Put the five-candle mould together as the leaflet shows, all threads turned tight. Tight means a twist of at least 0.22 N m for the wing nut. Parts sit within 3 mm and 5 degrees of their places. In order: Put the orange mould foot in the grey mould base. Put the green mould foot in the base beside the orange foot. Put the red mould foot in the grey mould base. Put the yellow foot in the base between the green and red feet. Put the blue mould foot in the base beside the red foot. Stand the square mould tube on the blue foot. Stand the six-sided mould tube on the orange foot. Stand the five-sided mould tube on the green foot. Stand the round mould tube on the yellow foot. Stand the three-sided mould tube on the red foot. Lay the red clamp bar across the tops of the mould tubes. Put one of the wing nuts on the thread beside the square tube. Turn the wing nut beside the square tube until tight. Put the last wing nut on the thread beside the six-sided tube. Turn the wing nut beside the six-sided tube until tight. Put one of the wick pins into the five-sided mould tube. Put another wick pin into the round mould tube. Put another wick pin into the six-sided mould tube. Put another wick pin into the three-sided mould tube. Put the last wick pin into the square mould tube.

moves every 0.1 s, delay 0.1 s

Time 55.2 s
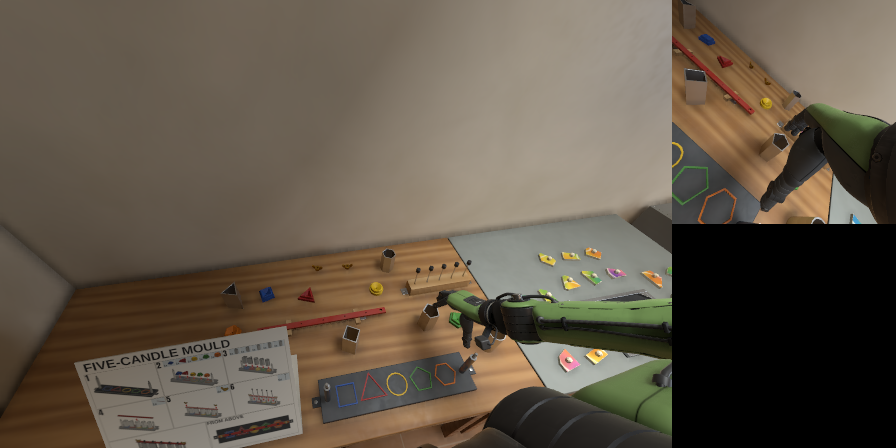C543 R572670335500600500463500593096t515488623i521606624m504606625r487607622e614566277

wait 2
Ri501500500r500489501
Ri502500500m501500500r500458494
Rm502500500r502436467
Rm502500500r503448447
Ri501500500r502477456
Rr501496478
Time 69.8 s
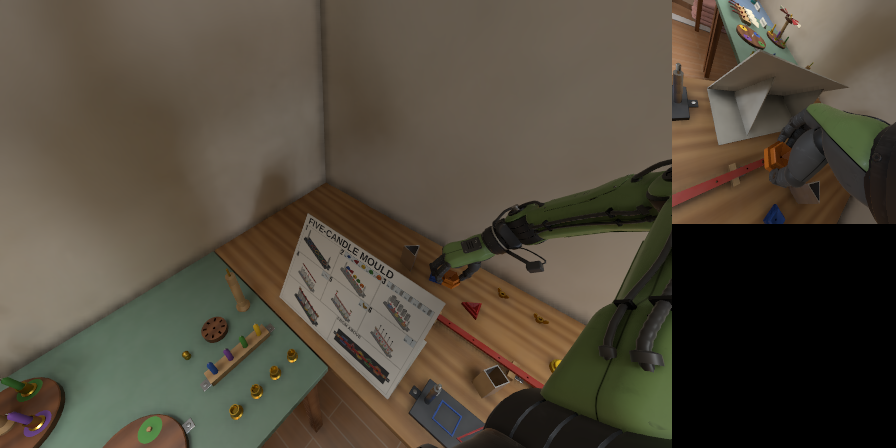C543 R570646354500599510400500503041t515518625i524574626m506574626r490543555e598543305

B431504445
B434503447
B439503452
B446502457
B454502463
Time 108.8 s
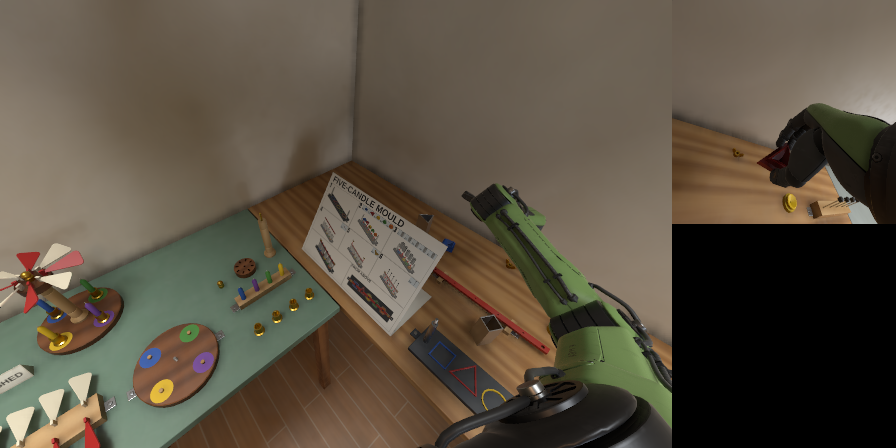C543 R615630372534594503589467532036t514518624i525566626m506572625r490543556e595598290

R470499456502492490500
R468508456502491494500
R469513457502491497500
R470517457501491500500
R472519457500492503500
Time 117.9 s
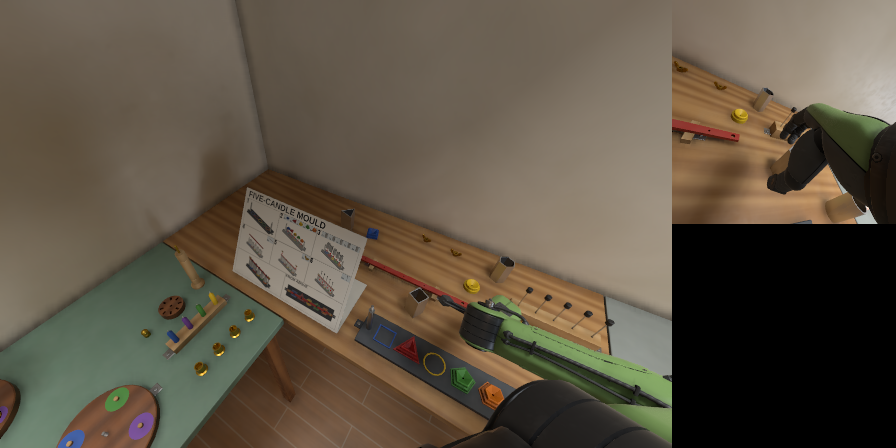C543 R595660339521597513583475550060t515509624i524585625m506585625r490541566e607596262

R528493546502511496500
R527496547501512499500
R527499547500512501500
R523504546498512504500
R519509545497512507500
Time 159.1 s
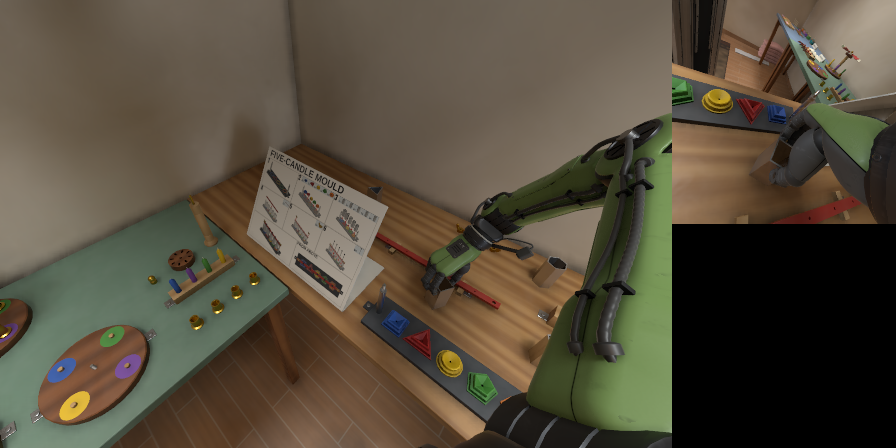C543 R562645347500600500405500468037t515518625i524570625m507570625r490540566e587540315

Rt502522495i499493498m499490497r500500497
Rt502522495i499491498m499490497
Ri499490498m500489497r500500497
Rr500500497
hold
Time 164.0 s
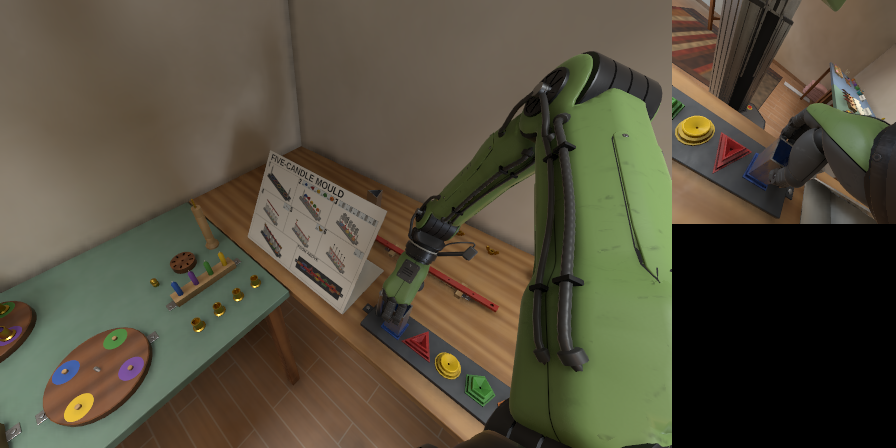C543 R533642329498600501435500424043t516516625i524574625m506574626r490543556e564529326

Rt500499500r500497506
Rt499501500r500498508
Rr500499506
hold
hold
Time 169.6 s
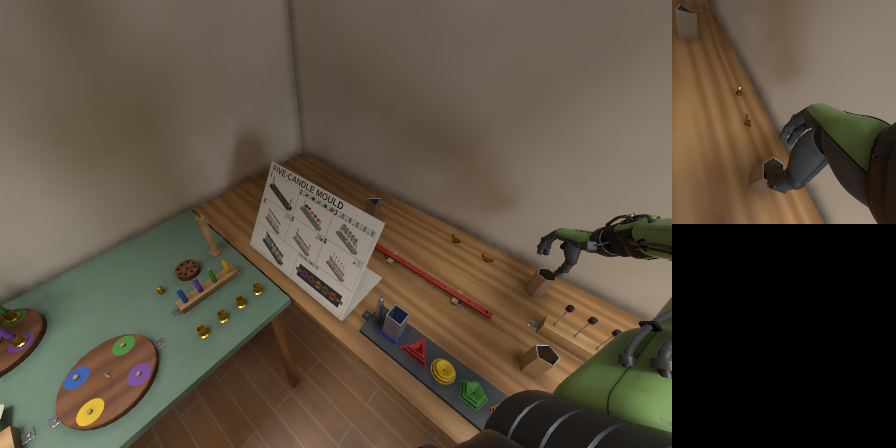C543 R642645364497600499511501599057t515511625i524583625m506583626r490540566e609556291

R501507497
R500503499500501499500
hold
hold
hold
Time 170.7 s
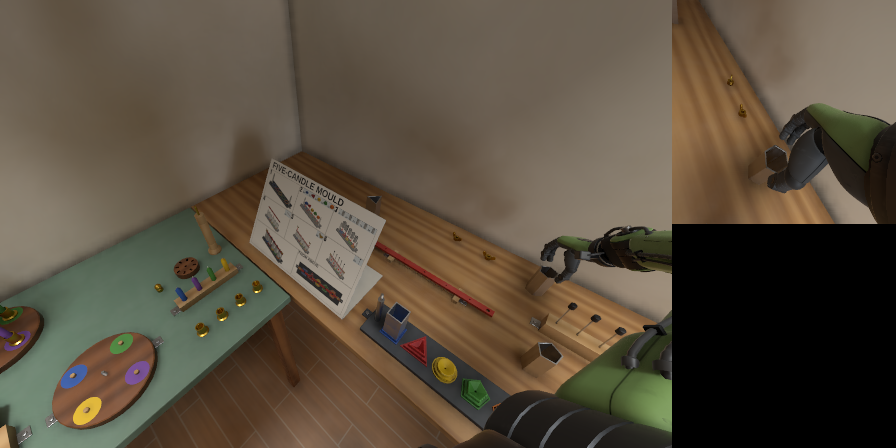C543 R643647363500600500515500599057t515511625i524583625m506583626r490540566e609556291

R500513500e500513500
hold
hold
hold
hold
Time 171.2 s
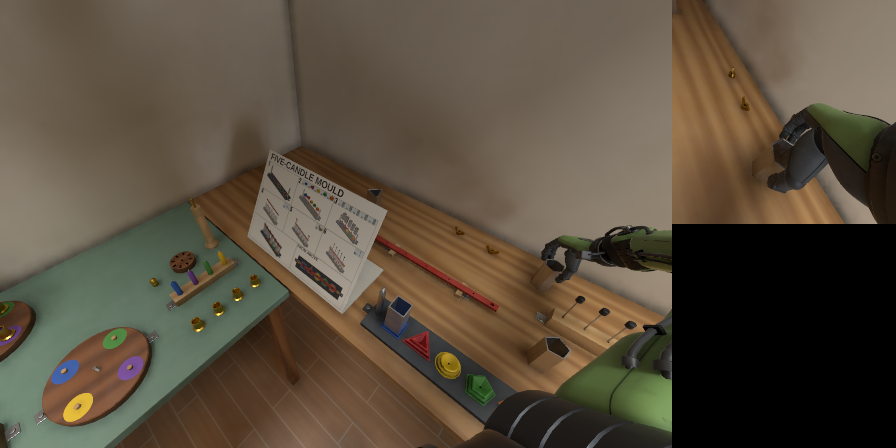C543 R643647363500600500515500599057t515511625i524583625m506583626r490540566e609556291

hold
Rt500505500i500495500m500494500
hold
Ri500495500m500494500
Rt500504500i500495500m500494500
Rt500504500i500495500m500494500
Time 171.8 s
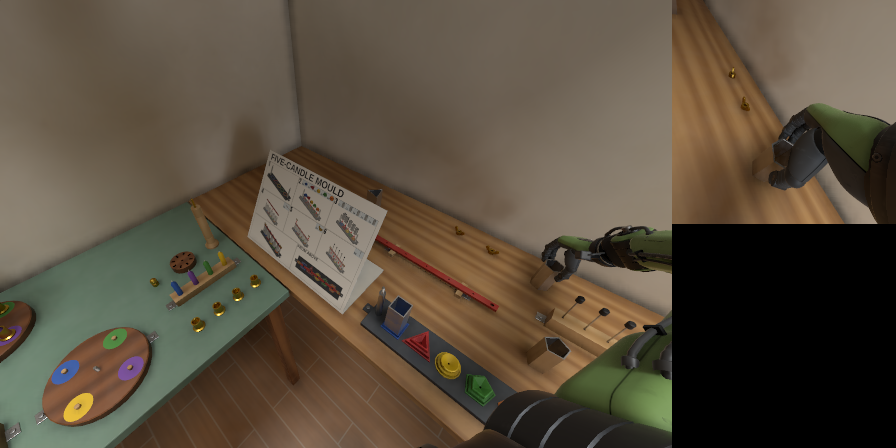C543 R643647363500600500515500599044t515516625i524576625m506575626r490540566e609556291

Rt500504500i500495500m500494500
Rt500505500i500495500m500499500
Rt500500499i500495500
Rt500504499i500499500m500496499
Rt501512498i499496499m500492498r500500498
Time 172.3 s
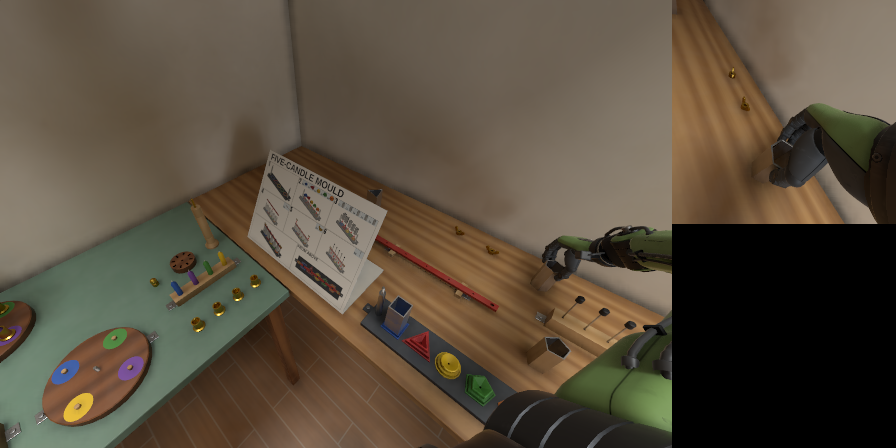C543 R643647363500600500515500599040t515517624i524572626m506572626r490540566e609556291

Rt502521496i499493498m500490496r500500497
Rt502523496i499491498m499490497
Ri499490498m499489496r500500497
Rr500500497
Rt501521495
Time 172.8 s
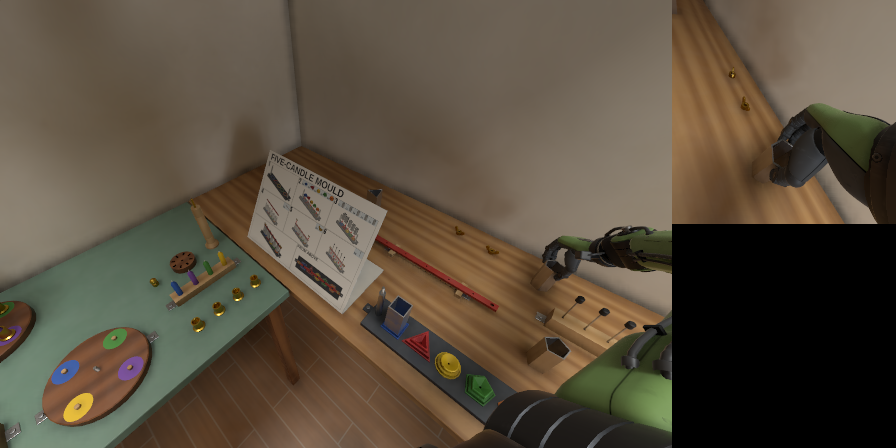C543 R643647363500600500515500599038t515519624i524572625m506571625r490540561e609556291

Rr500500497
hold
R500498500r500501497
R500494500e500494500
R499487500e500487500
R499480500r500501499e500480500
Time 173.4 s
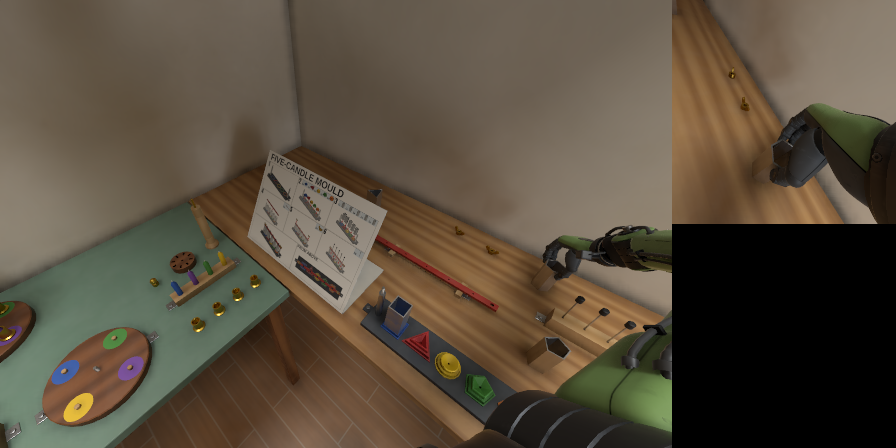C543 R643647363500600500515500599038t515519624i524572625m506571625r490541557e609555291

R499474499e500478501
R499470499e499476501
R499471499r500501499e499476501
R499474499e500477500
R499475498e500477500
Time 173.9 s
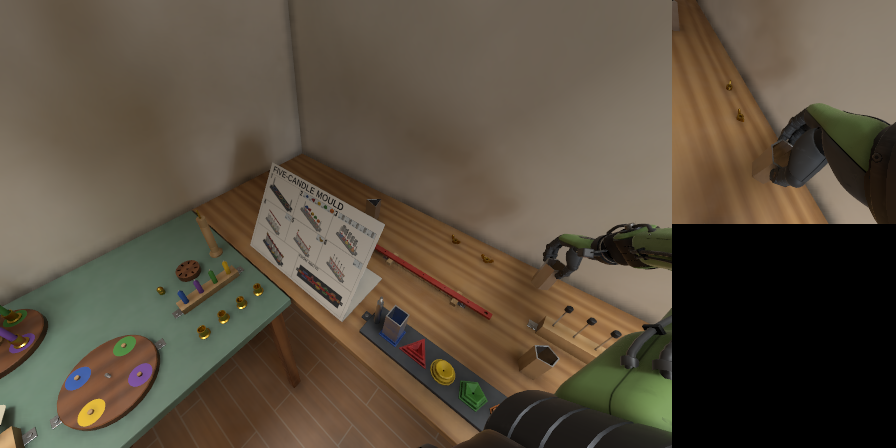C543 R643646364499600499515501599038t515519624i524572625m506571625r490542556e609555291

R498474498e500477500
R499475498e500477500
R499474499e500477500
R498475498e500477500
R498474499e500477500
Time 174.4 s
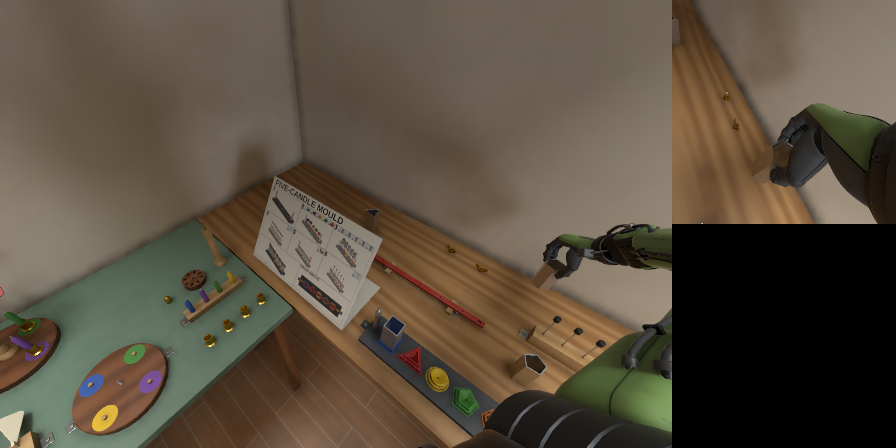C543 R643646364499600500515501599038t515519624i524572625m506571625r490543556e609555291

R498475498e500477500
R499478498e500477499
R499484498e501481499
R499491499e500490499
hold
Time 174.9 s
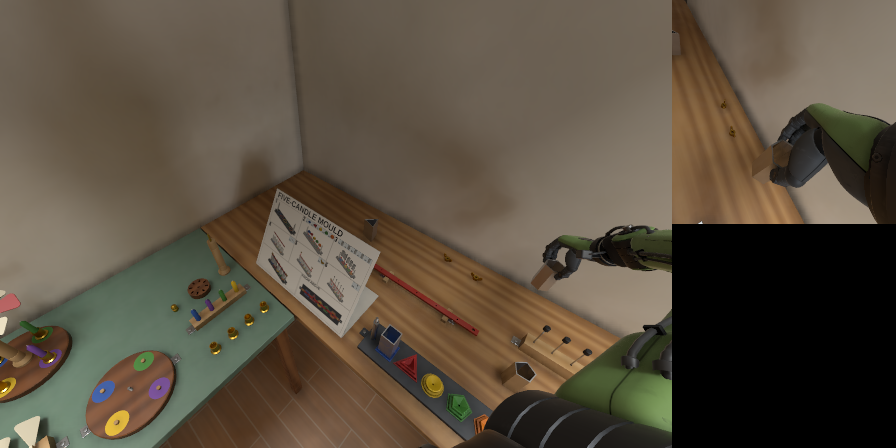C543 R643647363500600500515500599038t515519624i524572625m506571625r490543556e609556291

R500500501
hold
hold
R496506494501501502500
R492515487501501504500
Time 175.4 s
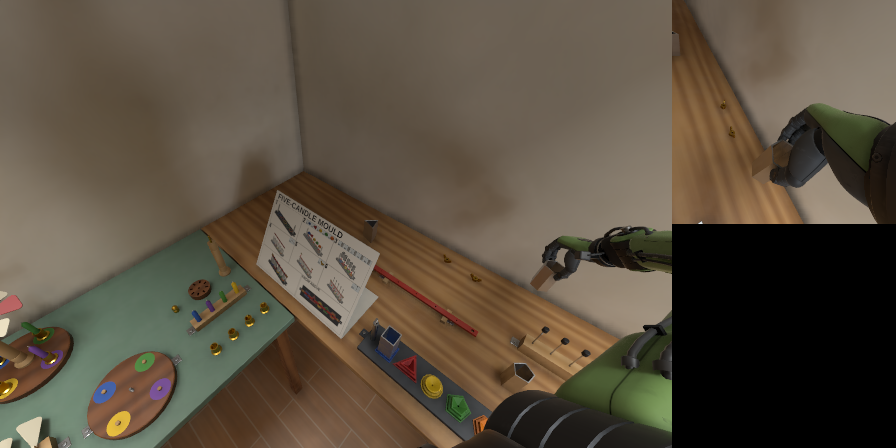C543 R643648363500600500515500599038t515519624i524572625m506571625r490543556e609557290

R484528481501503503500
R476535478501504501500
R469537480502506498500
R465532482502507496500
R463526484503508494500
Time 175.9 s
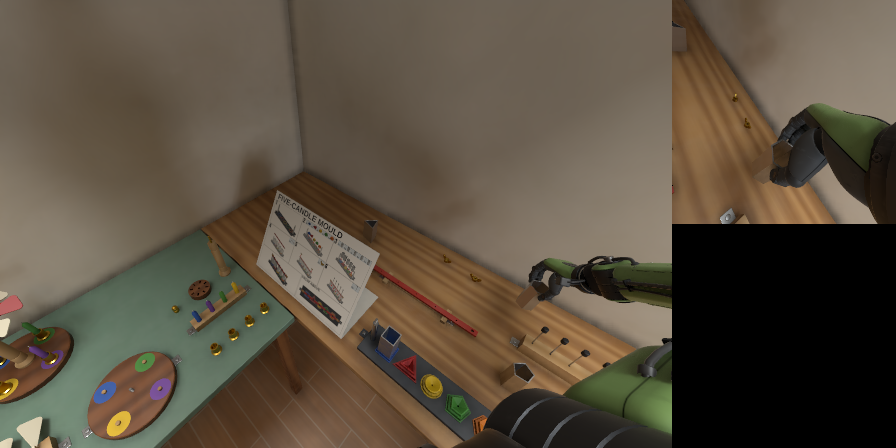C543 R632663354498600503523498597038t515519624i524572625m506571625r490543556e613563281

R463519483503508492500
R460512481502508492500
R457506478501507494500
R453503477500506498500
R451500477500505501500
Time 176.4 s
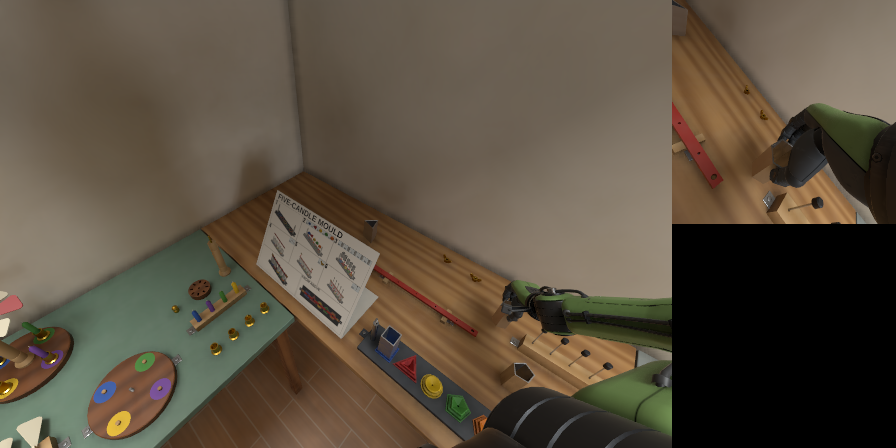C543 R609671343510599506536491593038t515519624i524572625m506571625r490543556e614568275

R450499477501504503500
R450498479501503503500
R449496479501502503500
R448493480500503503500
R449491481499503503500t500521496m500489497
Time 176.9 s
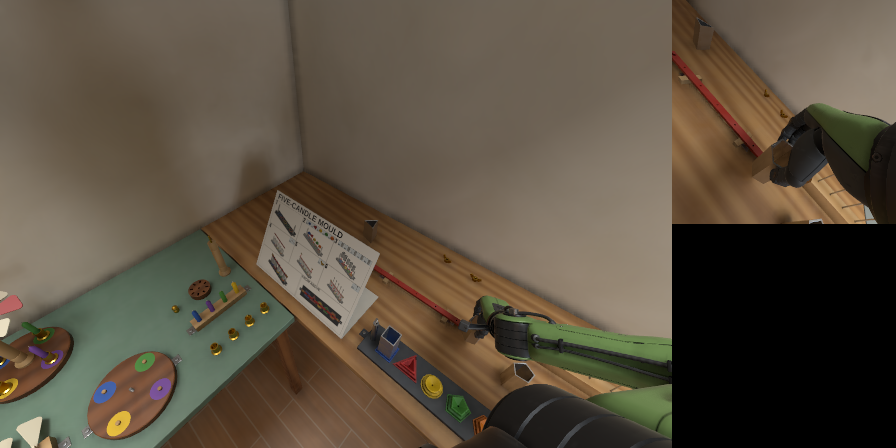C543 R582669332506600506542492590038t515519624i524572625m506571625r490543556e613583261

R450490481498503503500
R454491482497503504500
R460492483497502504500
R471498487496501504500
R481503491497501503500
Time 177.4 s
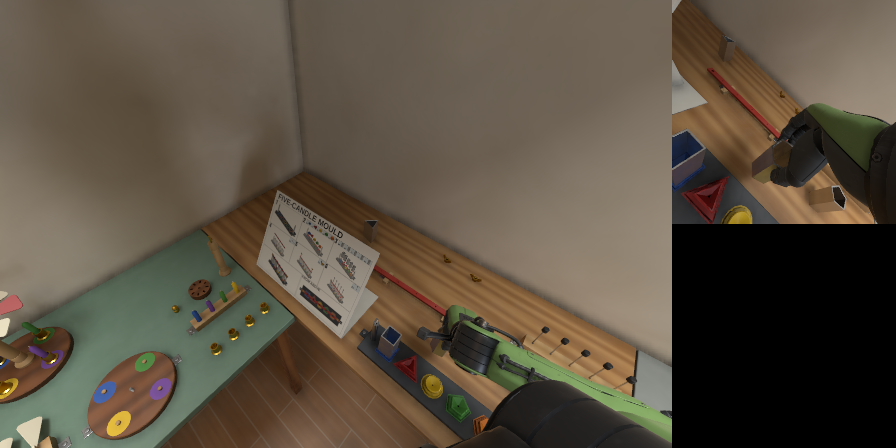C543 R562665324501600503546497589038t514519625i524571625m507571626r490543556e603604249

R491504495
hold
hold
hold
Rt502521495 B496500495
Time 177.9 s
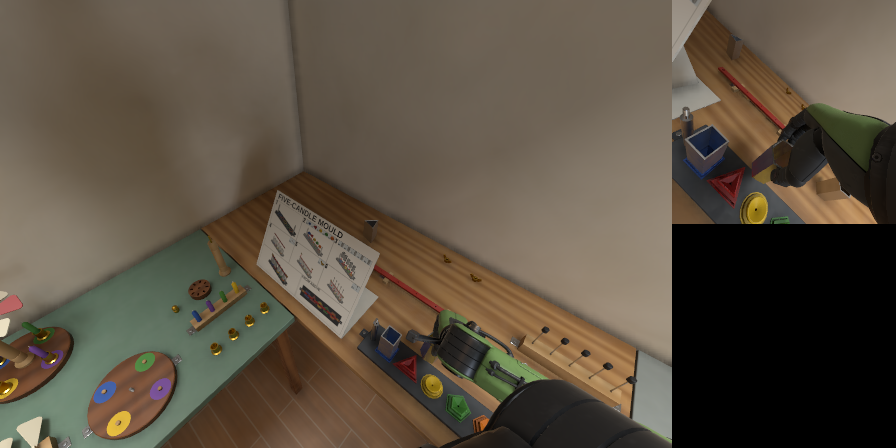C543 R559666322499600500547500588038t514519625i524571625m507571626r490543556e600607247

R499500500 B484500481
B469501464
R503499495 B457501455
B452501452
R501498497 B456501455
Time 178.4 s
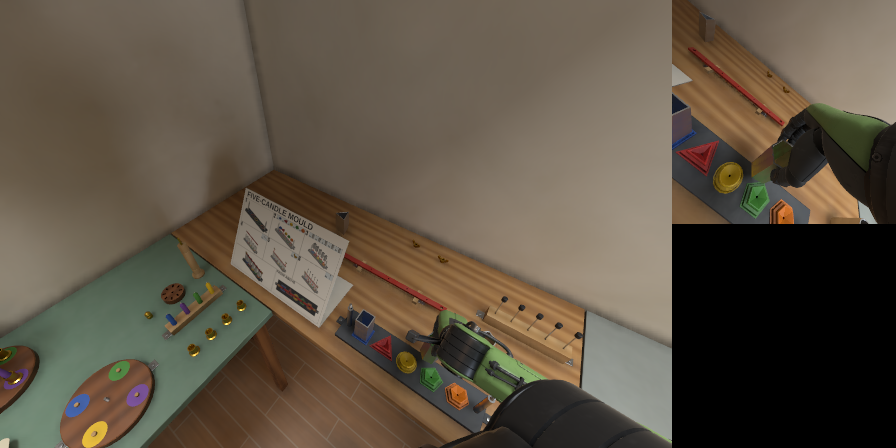C543 R558667322498600500547500588038t514519624i524571625m507571626r490543556e600607248

B468500466
B485499485
R496501506
Rt503521495
hold
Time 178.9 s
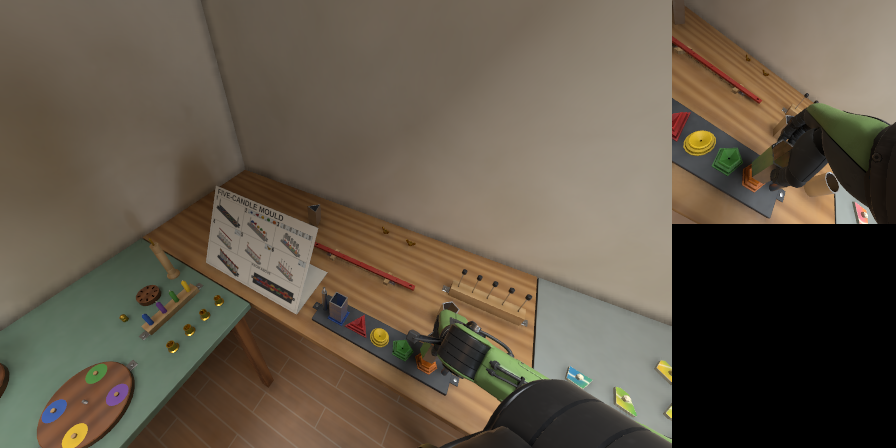C544 R559666322499600500547500588038t514519624i524572625m507571626r490543556e601607247

hold
R501499496500500500500
hold
R499500501
hold
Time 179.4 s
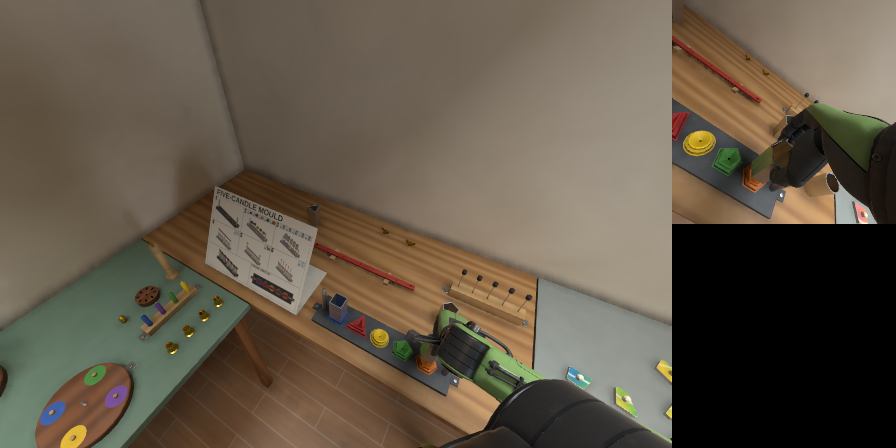C543 R559666322499600500547500588038t515519624i524572625m507571626r490543556e600608247

hold
hold
R500501499 B500500500
R500508500e500508500
R500516500e500516500
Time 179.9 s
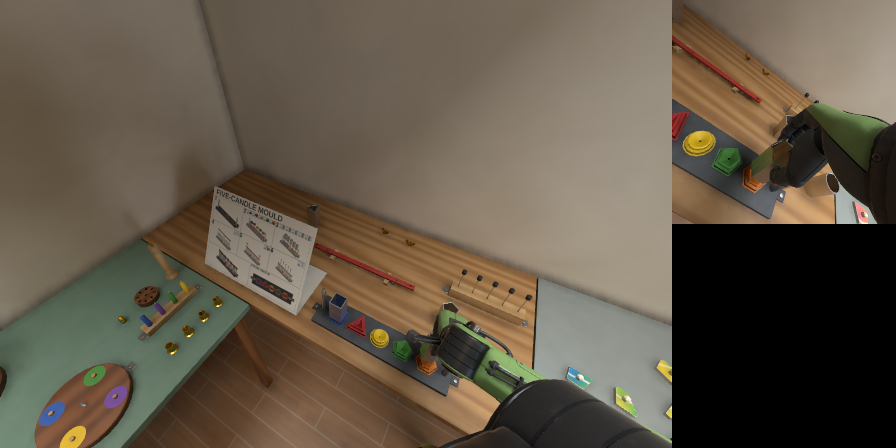C543 R559667322499600500547501588038t515519624i524572625m507571626r490543556e600608247

R499519500e500521501
R499515500e500517500
R499508500e500509500
hold
hold
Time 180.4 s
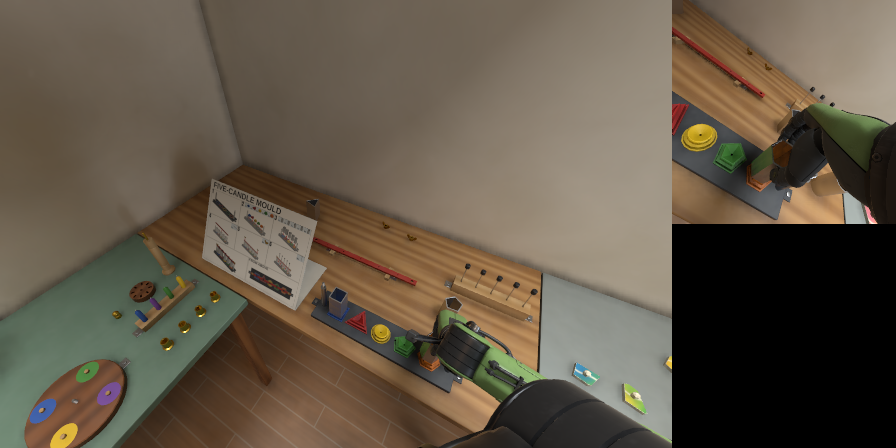C543 R558666322499600500547500588038t515519624i524572625m507571626r490543556e600608247

hold
hold
R503500498
R504500496
R503499497
R501499499
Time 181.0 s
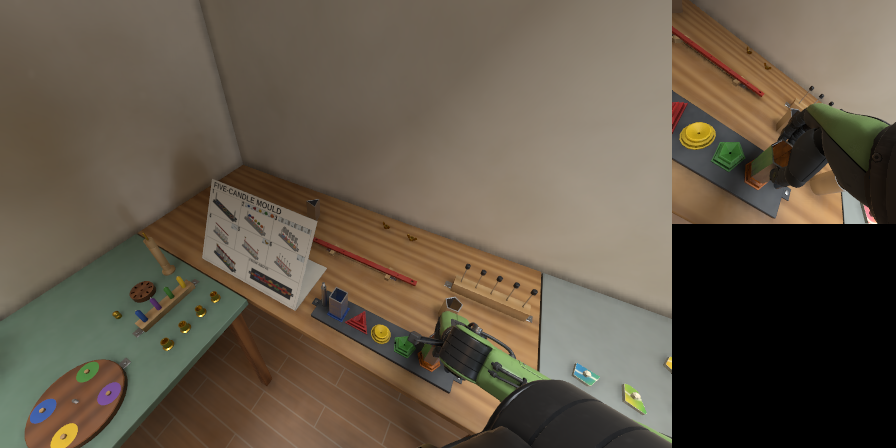C543 R560667321499600500547500588038t515519624i524572625m507571626r490543556e602606247

hold
hold
hold
R500502500
R500507500e500509500
R499513500e500515501
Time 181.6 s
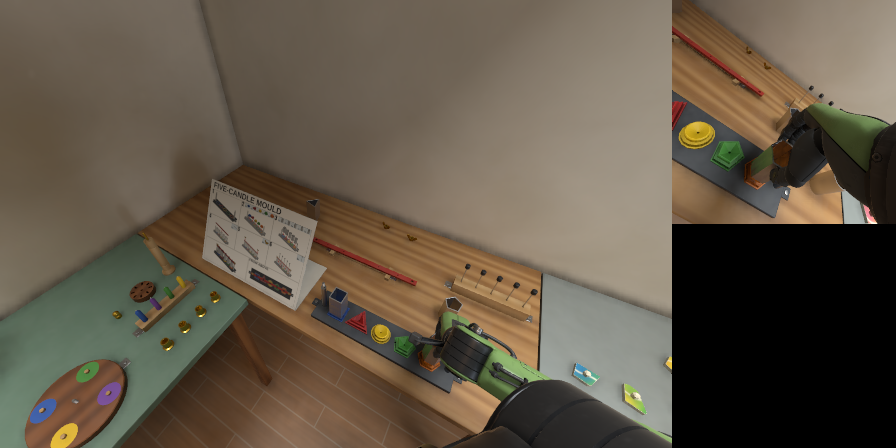C543 R560667321499600500547500588038t515519624i524572625m507571626r490543556e602606247

R499513500e501515501
R500507500e501510501
hold
hold
hold
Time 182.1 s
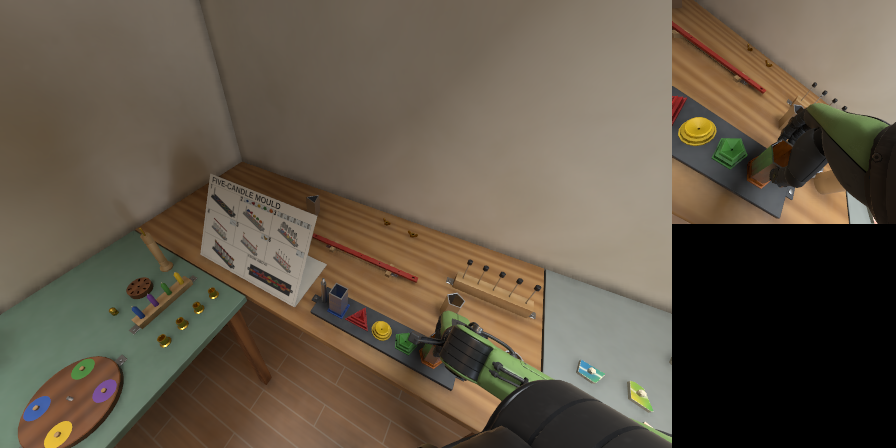C543 R560666321499600500547500588038t515519624i524572625m507571626r490543556e602606248

Rt501512498i499494499m500494498
Rt500501500i500499500m500499500
Rt500499500i500501500m500501500
Rt500498500i500503500m500503500
Rt500497500i500504500m500504500
Rt500495500i500507500m500509500r500499502
R500500500500500500500m500507500r500499505
Rt500499500m500504500r500499505
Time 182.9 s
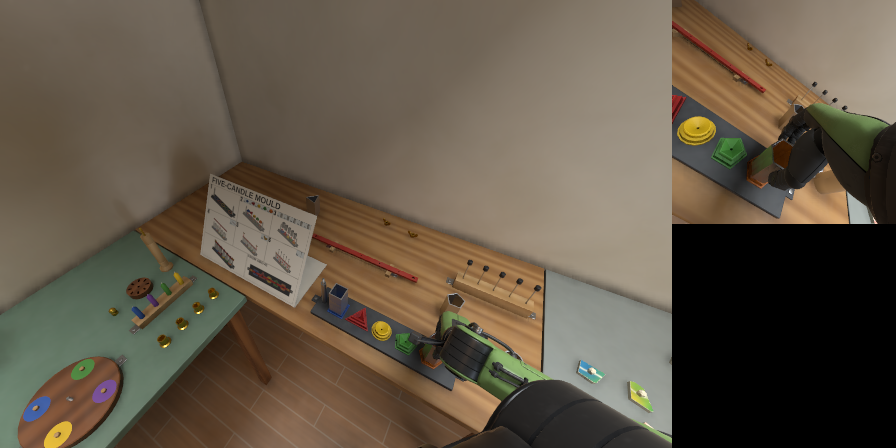C543 R560666321499600500547500588053t515512624i524579625m507580626r490542559e602606247

Rt500501500r500499506
Rr500499505
Rt500501500r500499504
hold
Rr500500501
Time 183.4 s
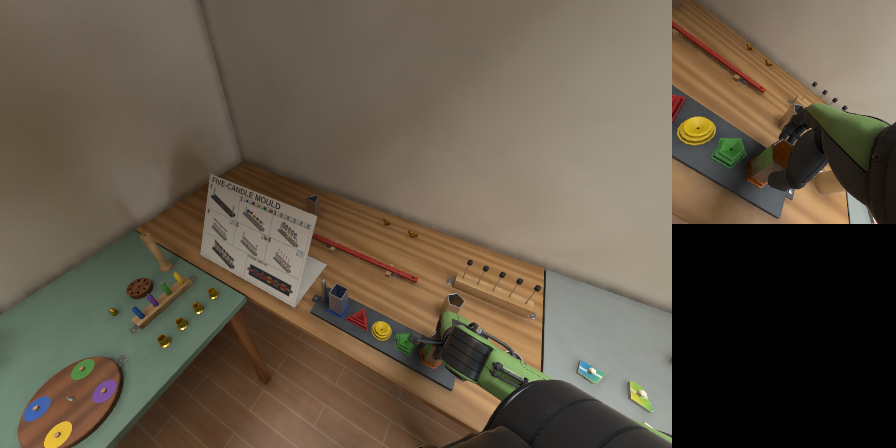C543 R560666321499600500547500588052t515513624i524580625m507580626r490540566e602606247

Rr500500501
hold
R499498500
R499492500e500492500
R500484500e500484500
R500479500e500478500
R500480500e500480500
R500487500e499486500
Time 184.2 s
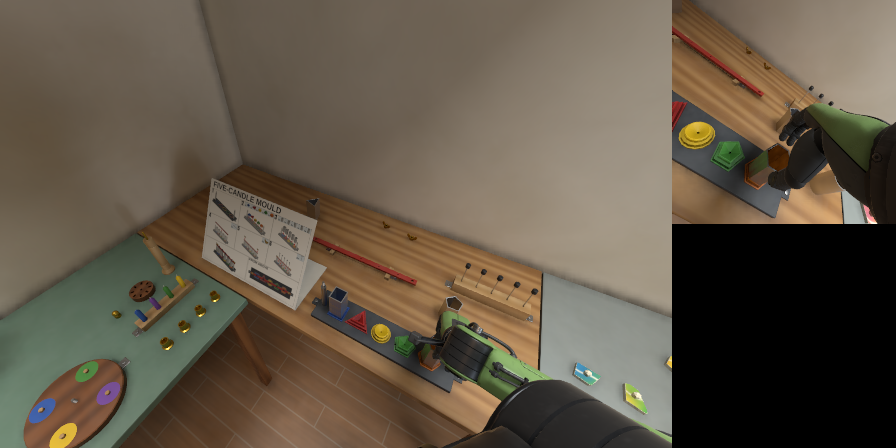C543 R560666321499600500547500588052t515513624i524580625m507580626r490540566e602605247

hold
hold
hold
hold
R504493505502496498500t500498500i500503500m500502499
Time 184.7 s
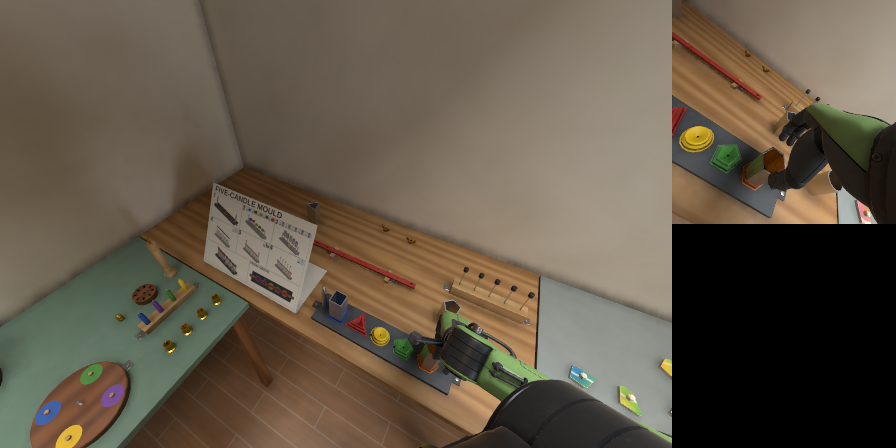C543 R560666321499600500547500588052t515513624i524580625m507580626r490540566e602606247

R508487512504492497500
R513488519505487496500i500502500
R516492524505484496500
R518495525503482495500t500499500
R516496525501481495500
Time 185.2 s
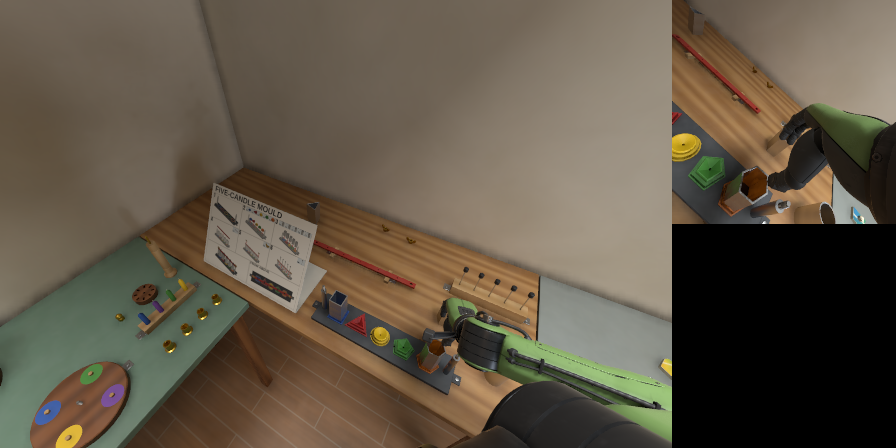C543 R568662332506599508521491597056t515511624i524582625m507582625r490540566e612586261

R514498525500480495500
R513499525499481495500
R511500524499481495500
R510500522499481496500
R508502520499481497500
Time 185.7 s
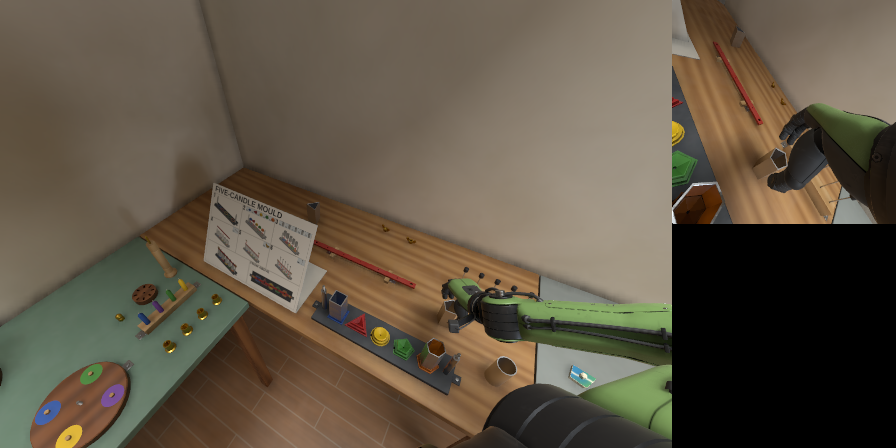C543 R574662344510599510486492599056t515511624i524582625m507582625r490540566e614568277

R507502518499481499500
R507502516497481502500
R508500514496481505500
R508498511495482506500
R508495508495483507500
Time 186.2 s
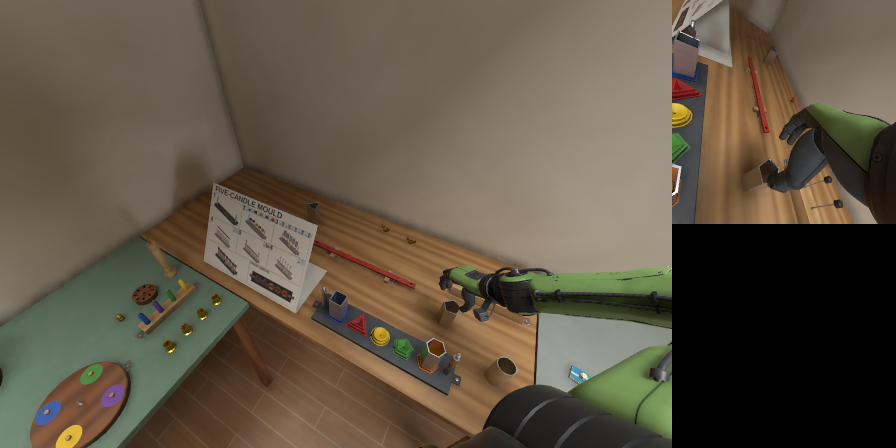C543 R577662351503600507457495590056t515511624i524582625m507582625r490540566e612560285

R508492506495482506500
R507490504496481505500
R505490502497482502500
R503492501498485499500
R501496499499490497500
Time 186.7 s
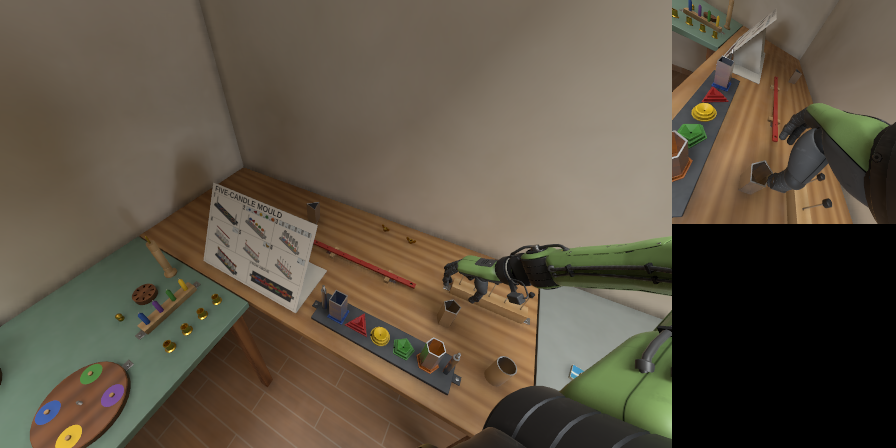C543 R580658353497600500432498573056t515511624i524582625m507582625r490540566e608554292

R500501497500494496500
hold
R500501499500499499500
hold
hold
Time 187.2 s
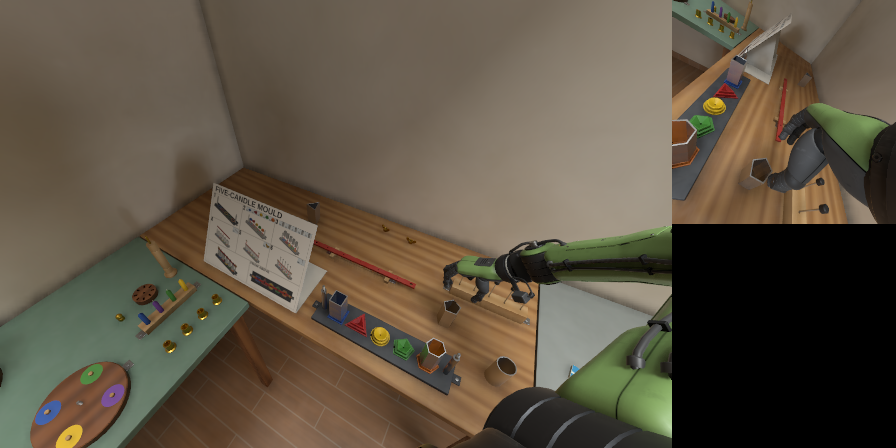C543 R581658353500600500428500569056t515511624i524582625m507582625r490540566e608553293

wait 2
R500502499
R500508500e500508500
R500516500e500516500
R500523501e500522499
R500529501e501525499
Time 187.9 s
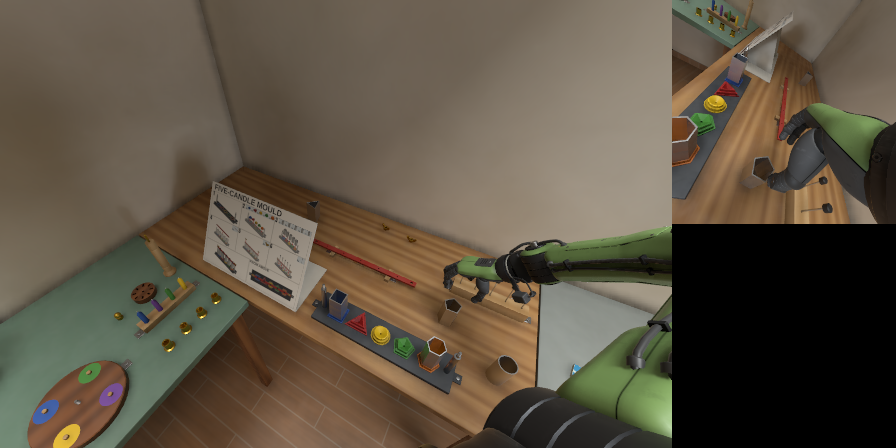C543 R581658352500600500428500569056t515511624i524582625m507582625r490540566e608553293

R499529501e501525499
R499528501e501524499
R499526502e500524500
R500526502e500523500
R500523503e500522501
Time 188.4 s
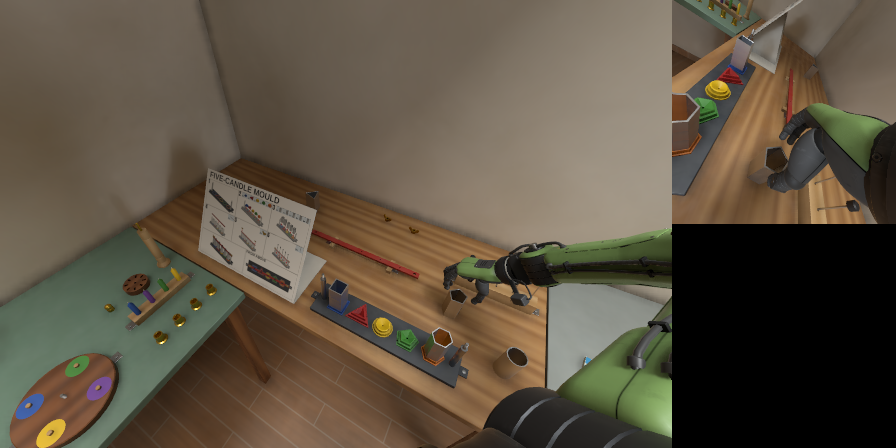C543 R581659352501600500428501570056t515511624i524582625m507582625r490540566e608554293

R499517502e499519502
R499508502
hold
hold
hold
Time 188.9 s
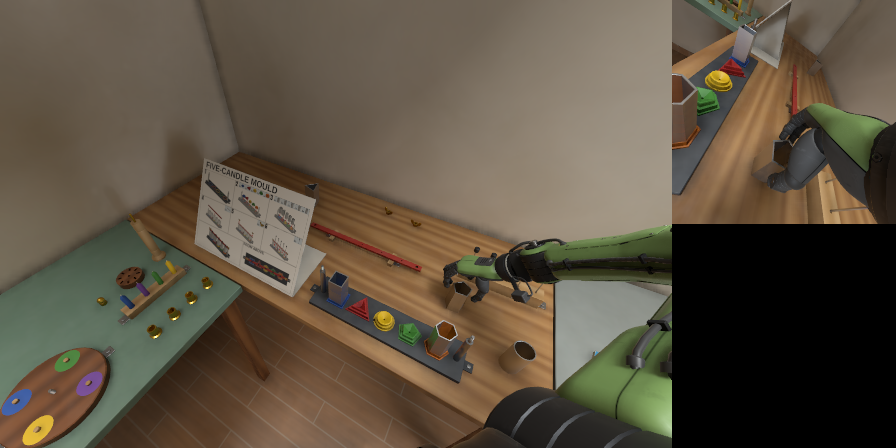C543 R581658353500600500428500569056t515511624i524582625m507582625r490540566e608553293

hold
Rt500504500i500496500m500496500
Rt500505500i500495500m500495500
Rt500505500i500495500
Rt500504500i500495500m500495500
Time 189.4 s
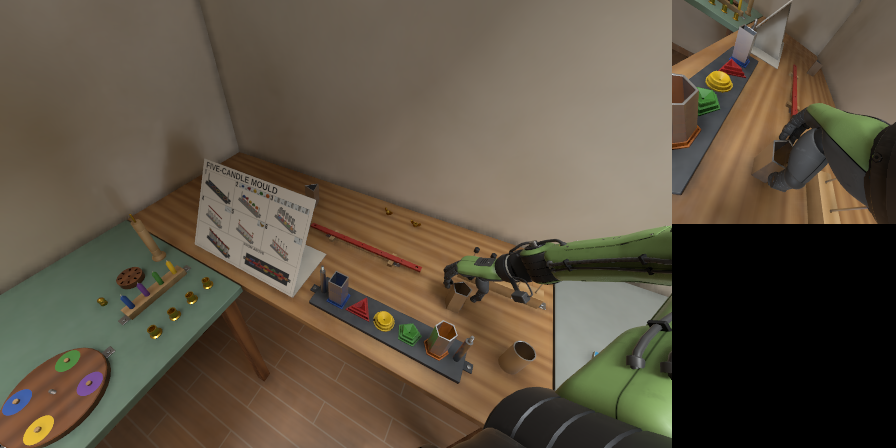C543 R581658352500600500428500569049t515515625i524579625m507579625r490540566e608553293

Rt500504500i500495500m500495500
Rt500504500i500495500
Rt500504500i500495500m500495500
Rt500499500i500495500m499500500
Rt500505499i500498499m500499499
